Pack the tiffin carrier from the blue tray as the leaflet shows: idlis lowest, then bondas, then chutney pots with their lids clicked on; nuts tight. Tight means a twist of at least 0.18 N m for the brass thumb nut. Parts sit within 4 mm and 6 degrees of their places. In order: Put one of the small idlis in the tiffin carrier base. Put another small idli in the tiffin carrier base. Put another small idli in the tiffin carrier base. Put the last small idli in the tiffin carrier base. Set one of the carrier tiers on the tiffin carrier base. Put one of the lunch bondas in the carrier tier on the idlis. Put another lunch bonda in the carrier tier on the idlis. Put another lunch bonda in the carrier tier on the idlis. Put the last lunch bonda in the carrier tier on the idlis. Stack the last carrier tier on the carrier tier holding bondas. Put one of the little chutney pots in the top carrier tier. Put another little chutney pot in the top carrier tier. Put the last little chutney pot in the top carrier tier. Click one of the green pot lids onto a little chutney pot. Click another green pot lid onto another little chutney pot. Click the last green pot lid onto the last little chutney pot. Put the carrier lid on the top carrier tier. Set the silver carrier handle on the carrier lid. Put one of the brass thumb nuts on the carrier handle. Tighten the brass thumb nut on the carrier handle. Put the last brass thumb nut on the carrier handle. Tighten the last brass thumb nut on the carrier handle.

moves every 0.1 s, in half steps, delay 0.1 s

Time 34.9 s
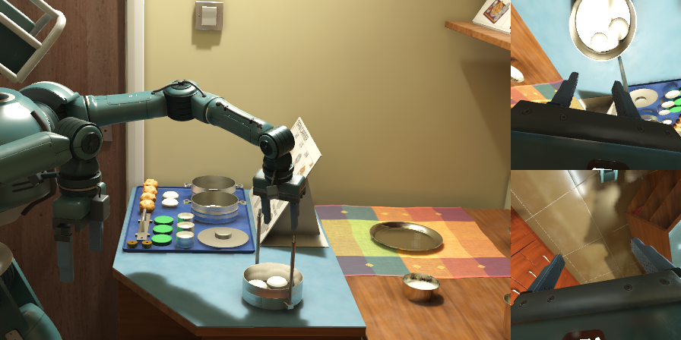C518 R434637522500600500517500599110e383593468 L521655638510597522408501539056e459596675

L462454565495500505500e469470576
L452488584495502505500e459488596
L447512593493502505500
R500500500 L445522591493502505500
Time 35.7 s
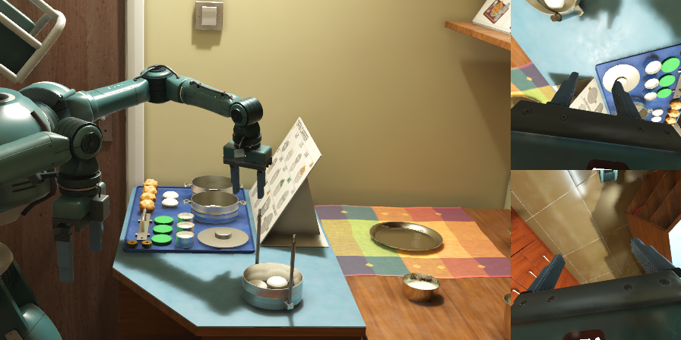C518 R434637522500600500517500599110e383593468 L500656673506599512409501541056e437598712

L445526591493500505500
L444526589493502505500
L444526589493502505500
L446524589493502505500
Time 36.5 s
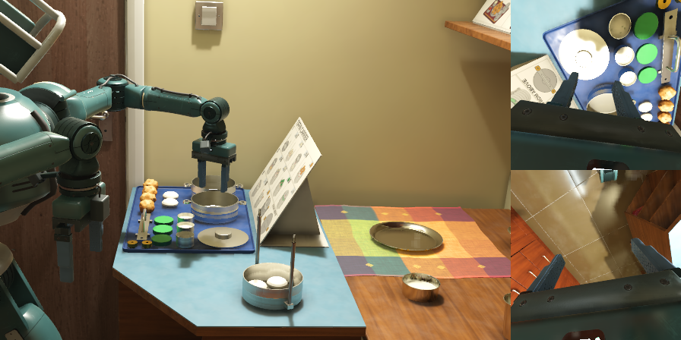C518 R434637522500600500517500599110e383593468 L475667711500600500410500544056e403610730

L445526591493502505500
L447524591493500505500e442526505
L446524589493500505500e450526504
L446526589493502505500e456520501
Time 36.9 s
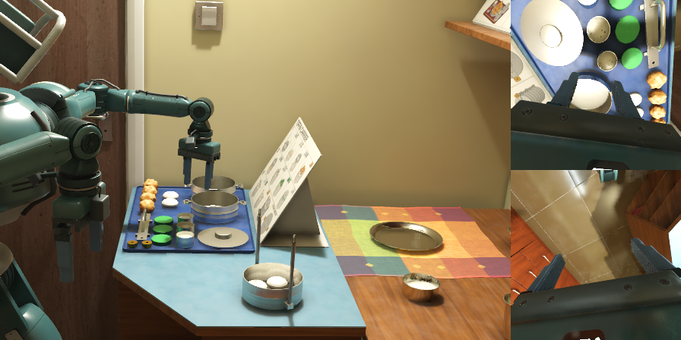C518 R434637522500600500517500599110e383593468 L463672731497600493410501544056e390615732

L445526591495502505500e462512501
L445526591495502505500e470508500
L446526589493502505500
L450524585492502503500
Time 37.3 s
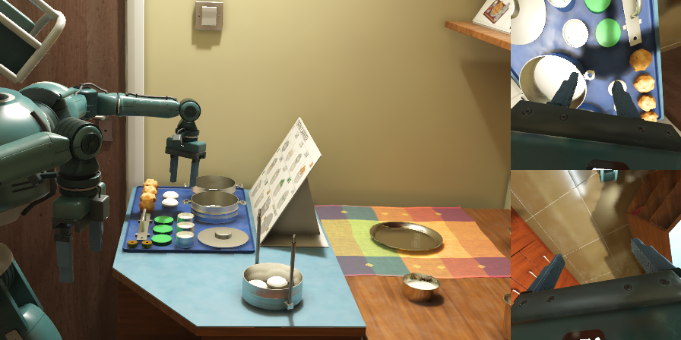C518 R434637522500600500517500599110e383593468 L451678750494599488411500546056e384617732

L456526572494502503500
L466528554
L480526537498500502500
L488522520
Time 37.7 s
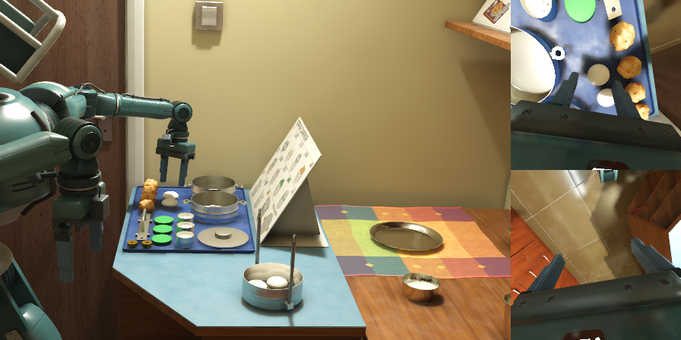C518 R434637522500600500517500599110e383593468 L444684762493598484411501546056e385616732

L497512508
L498504502
L500500500
hold
L500504500500500500503
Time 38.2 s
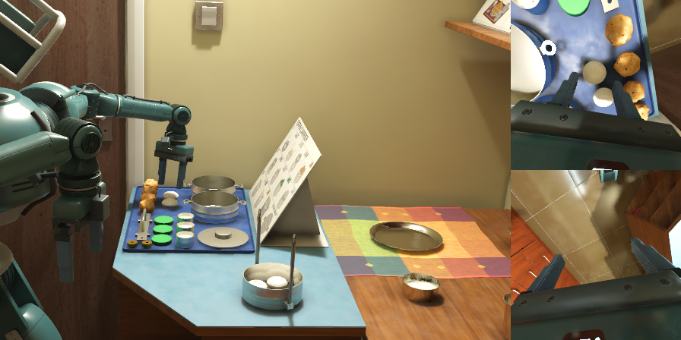C518 R434637522500600500517500599110e383593468 L443685763492598484411501546056e385616732

L500524498
L500546498
L500558498
L500558500
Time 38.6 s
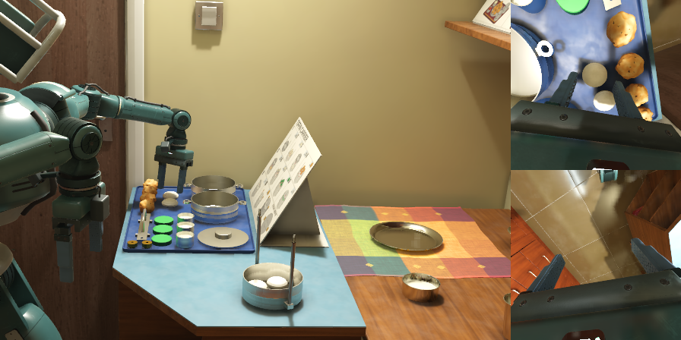C518 R434637522500600500517500599110e383593468 L443692763492598484411500546059e388616732

L502544500
L500528500
L500514500
hold
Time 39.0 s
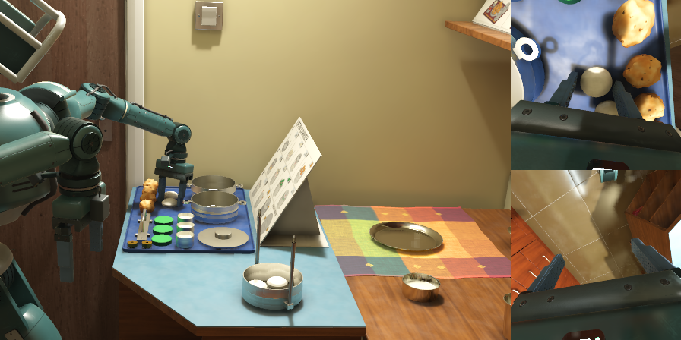C518 R434637522500600500517500599110e383593468 L443700763492598484411500546059e391615732

hold
hold
L500500500500500500497
hold
hold
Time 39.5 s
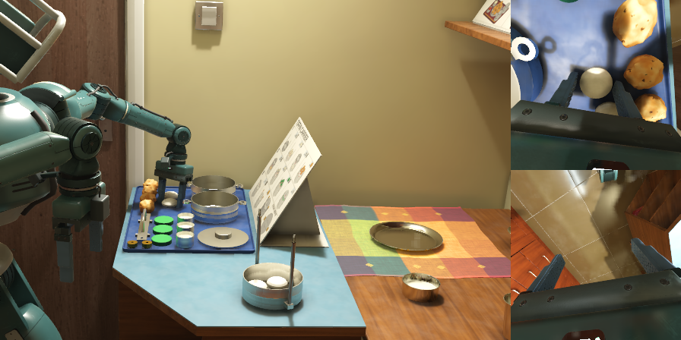C518 R434637522500600500517500599110e383593468 L443700763492598484411501546056e392615732

L500500500500500500497
hold
L500500500500500500497
hold
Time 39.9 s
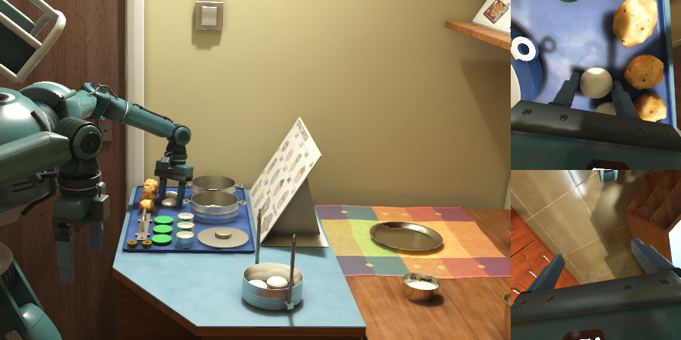C518 R434637522500600500517500599110e383593468 L443700763492598484411501546050e392615732

L500500500500500500497
hold
L500500500500500500497
hold
L500500500500500500497
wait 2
L500476498500500500497
L502450496
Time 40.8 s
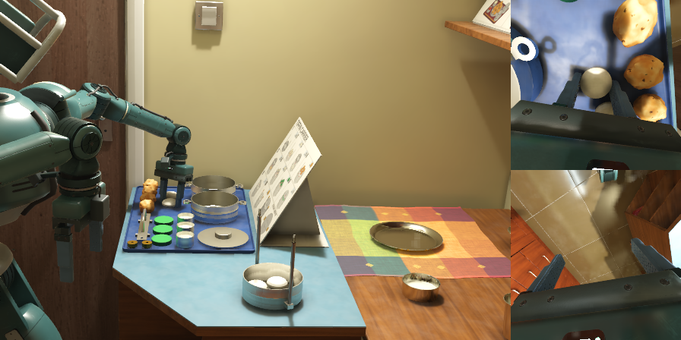C518 R434637522500600500517500599110e383593468 L443700763492598484411500546047e390615732

L506428485
L514418468500498500500
L529430440
L540450417500496500500
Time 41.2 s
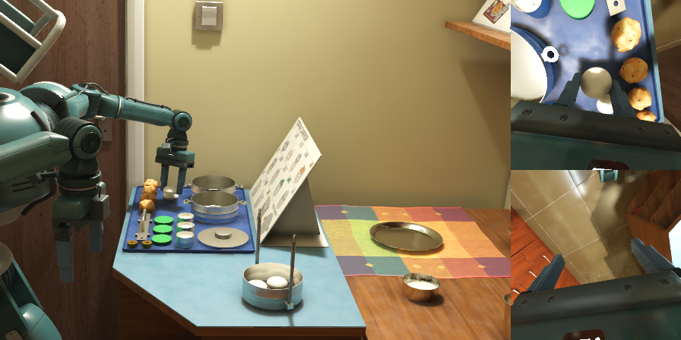C518 R434637522500600500517500599110e383593468 L445685758493599484411501546047e384615732

L547466406500494500500
L547468404
L547468404498496500500
L547468402498494500500
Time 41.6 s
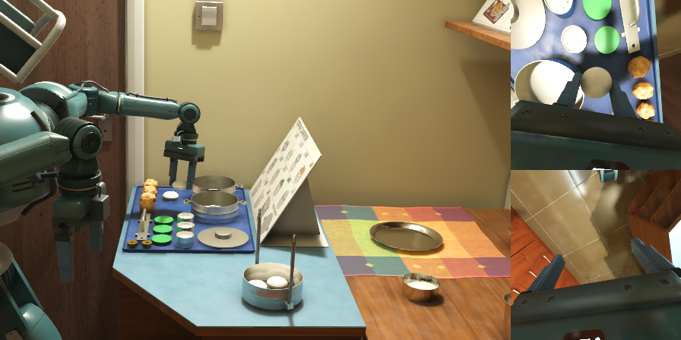C518 R434637522500600500517500599110e383593468 L455677738493599485410501543047e387614732

L547468404498494500500
L547468404500496500500
L547468404500496500500
L547468404498494500500
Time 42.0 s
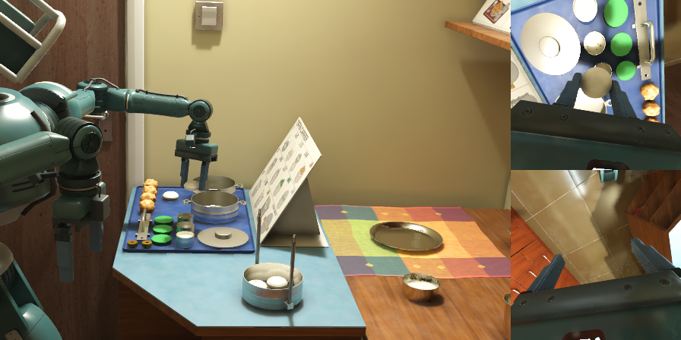C518 R434637522500600500517500599110e383593468 L466670718494599485408500539047e396611732

L545470404498494500500
L547468404
L547468404500496500500
L547468404500494500500e567474474
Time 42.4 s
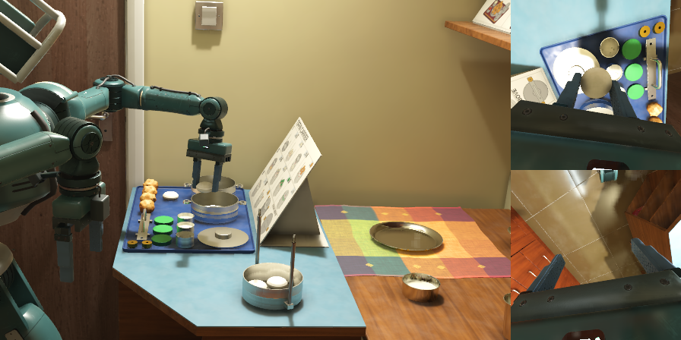C518 R434637522500600500517500599110e383593468 L476663697494598484407500536047e410608728

L547468404498494500500e567468470
L547468406498496498500
L547468406500496498500
L545468404500494500500
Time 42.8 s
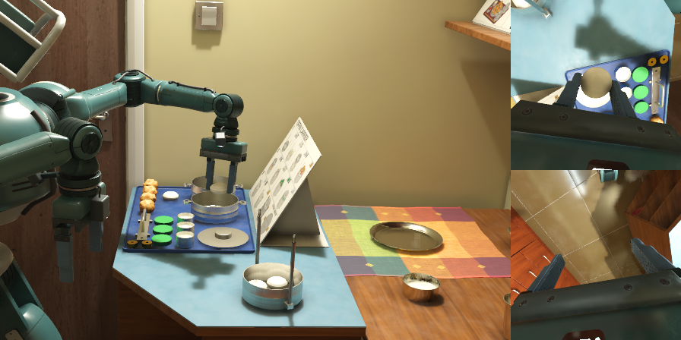C518 R434637522500600500517500599110e383592468 L486656677495598483405501533047e425601721

L545468404
L547470404500496500500e565472440
L547474404500494498500e563472434
L549480401498494498500e564480426
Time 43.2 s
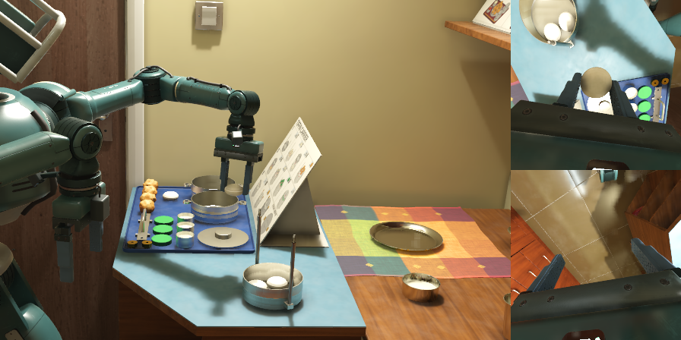C518 R434637522500600500517500599110e383593468 L497650657495598483404500529047e440596708

L549490401498496500500e561488420
L549496401500496500500e556490415
L547498402500496498500e550492411
L545502404500494498500
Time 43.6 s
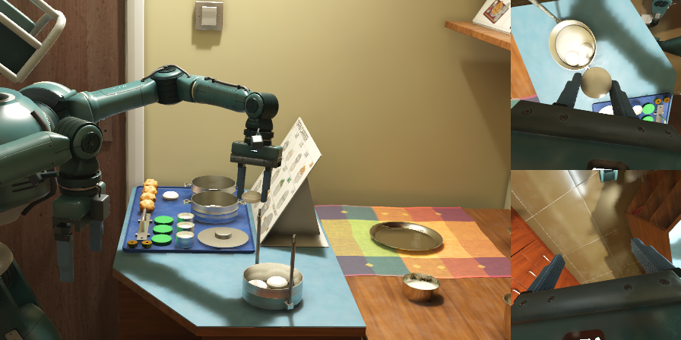C518 R434637522500600500517500599110e383593468 L507647636495598483403500526047e453593690

L541506419
L533512436500496500500
L521516459
L511518476
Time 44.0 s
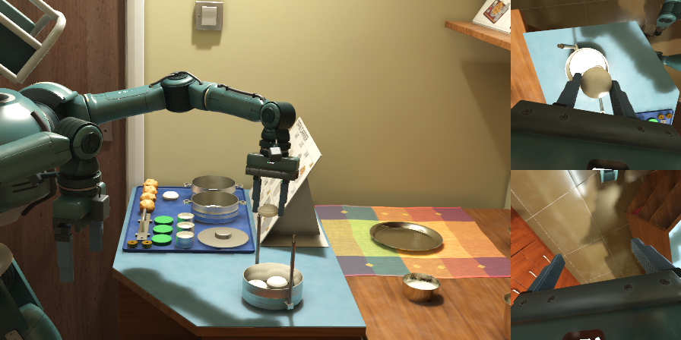C518 R434637522500600500517500599110e383593468 L515649620495598483403499523047e459595675

L505512491
hold
hold
hold
hold
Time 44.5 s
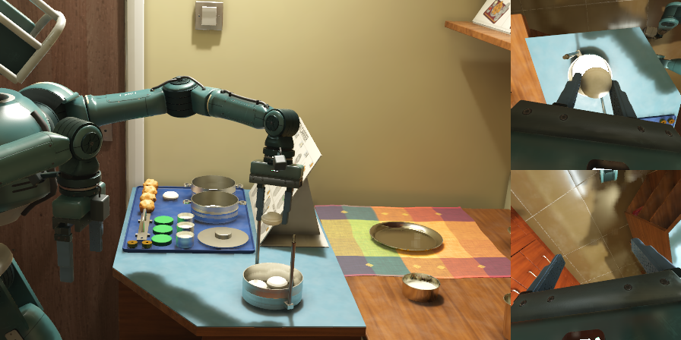C518 R434637522500600500517500599110e383593468 L516651618496598483403500522047e459596674

L500520500
L500546502
L500574502e502530504
L500588502e502534502
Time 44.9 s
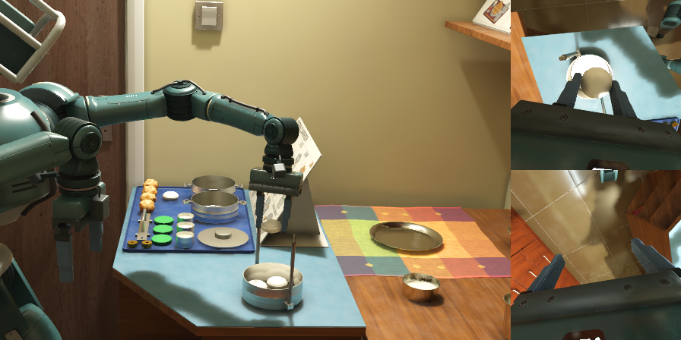C518 R434637522500600500517500599110e383593468 L516660618496598482403500522047e460600674

L500596502e502544500
L500594500e502544496
L500594500e503544492
L500590500e501544488
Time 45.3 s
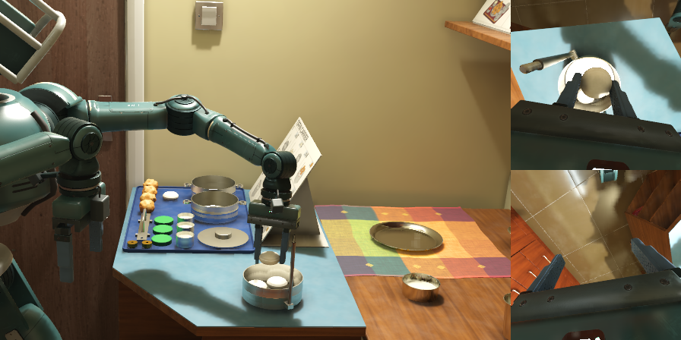C518 R434637522500600500517500599110e383593468 L516680618496598483403500522047e461609673

L500582500e499540488
L500570500
L500556500
L502536500
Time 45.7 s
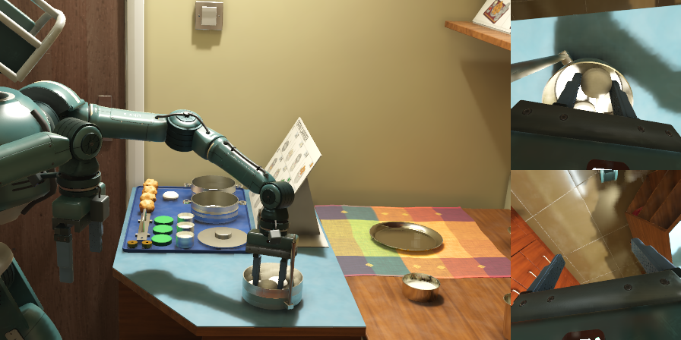C518 R434637522500600500517500599110e383592468 L516696618496598483403500522047e461618669

L500524500
L500518500
L500510500
hold
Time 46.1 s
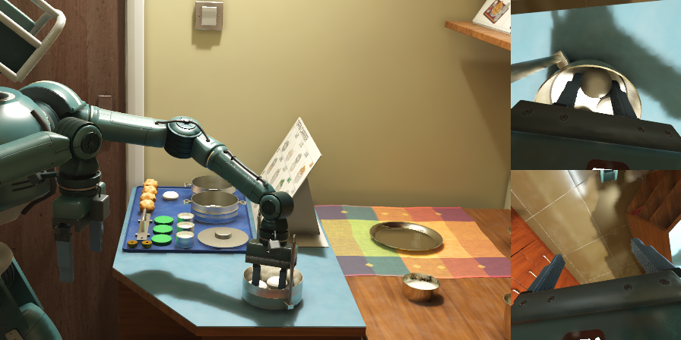C518 R434637522500600500517500599110e383592468 L516700618496598483403500522047e461620668

hold
L500502500500500500509
hold
hold
hold
